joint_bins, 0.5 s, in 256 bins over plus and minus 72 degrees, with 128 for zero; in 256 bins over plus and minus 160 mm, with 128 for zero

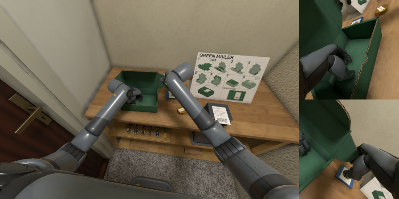R joints 36 15 -33 93 13 -76 32, 653 -30 138, 8 3 -100, 97 24 8, 32, tips 17 23 124, 26 72 125, 6 71 124, -15 72 121. L joints 16 23 -18 99 35 -69 -11, 590 164 19, -1 0 -100, -80 60 0, 29, tips 17 -25 123, 26 -69 124, 6 -71 124, -15 -72 121. Torso joints 686. Base. Head 8 50. Camera 125 10 616, 64 9 -77, 14 -99 0

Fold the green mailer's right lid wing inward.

101 126 118 144 94 162 144 85 128 128 128 128 129 128 128 128 128 128 128 128 128 128 128 128 128 128 128 85 128 128 128 128 128 128 128 128 128 128 128 128 128 128 128 128 128 128
